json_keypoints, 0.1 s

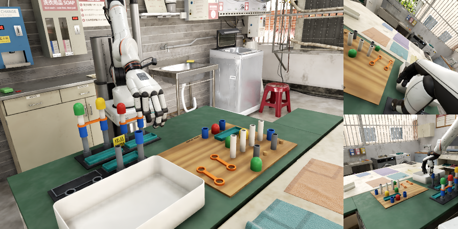R 632 -95 986, 6 -1 -100, 100 5 6, 51, tips 21 30 176, 34 102 178, 8 102 178, -14 58 87, -31 57 78. Base. Camera 1417 -451 1317, -82 46 -34, 50 86 -6
{"arm": {"points": [625.4, -93.7, 1106.0, 597.0, -97.2, 984.2, 667.6, -93.6, 988.2], "thumb": [21.0, 30.2, 176.2], "index": [34.2, 102.0, 177.7], "middle": [8.4, 102.5, 177.6], "ring": [-14.3, 58.3, 86.9], "little": [-31.0, 56.6, 77.6]}, "base": [0.0, 0.0, 0.000]}

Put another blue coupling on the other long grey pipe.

{"arm": {"points": [618.3, -39.5, 1093.3, 588.1, -41.3, 971.5, 661.8, -39.5, 975.5], "thumb": [21.1, 28.0, 176.1], "index": [33.2, 104.1, 177.7], "middle": [8.4, 103.9, 177.6], "ring": [-14.3, 58.3, 89.9], "little": [-31.0, 56.6, 81.6]}, "base": [-0.1, 0.0, 0.000]}
